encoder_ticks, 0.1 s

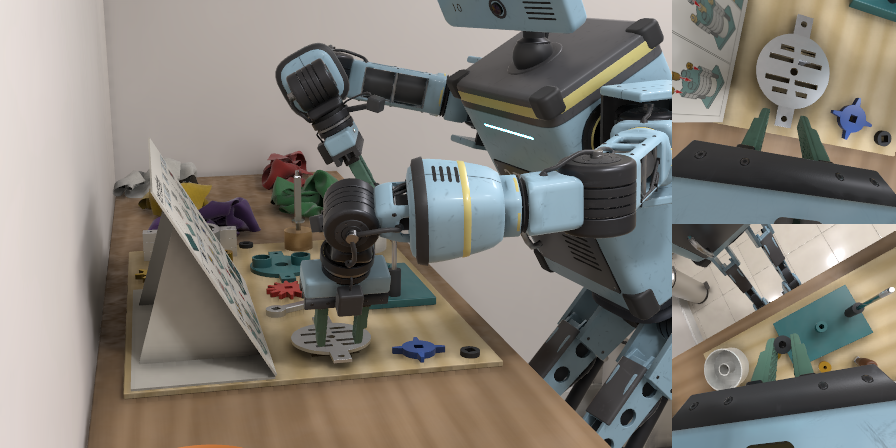R joints 132 25 -92 97 130 -91 97, 409 -52 169, -45 15 -88, 40 91 -6, 19. L joints 118 48 -91 69 114 -82 100, 600 310 57, -7 -42 -91, -99 15 0, 40. Torso joints 364. Base. Camera 1023 1486 536, -33 -91 -25, -94 34 -1
3550,2331,996,3149,3522,1009,3155,19,3385,2591,1013,2829,3346,1114,3184,40,364,0,0,2048

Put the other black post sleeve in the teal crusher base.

3539,2346,1001,3163,3516,1026,3144,0,3385,2591,1013,2829,3346,1114,3184,40,364,0,0,2048
